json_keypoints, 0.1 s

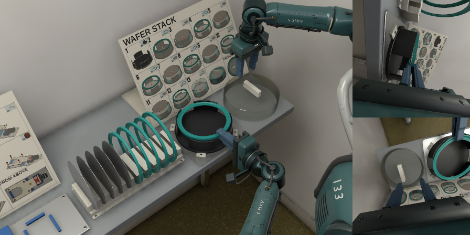R 535 -333 1041, 1 1 -100, 24 97 1, 44. L 493 -146 940, 96 -25 -10, 9 -3 100, 6. Base. Camera 83 564 1920, 42 -52 -74, -79 -61 -2
{"right": {"points": [534.4, -334.0, 1161.1, 527.9, -364.2, 1040.8, 542.9, -302.1, 1041.3]}, "left": {"points": [377.8, -116.5, 952.0, 494.7, -146.6, 953.4, 492.3, -145.9, 927.5]}, "base": [0.0, 0.0, 0.000]}

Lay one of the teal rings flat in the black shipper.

{"left": {"points": [377.9, -116.4, 935.0, 494.4, -146.5, 933.4, 492.6, -146.0, 913.5]}}
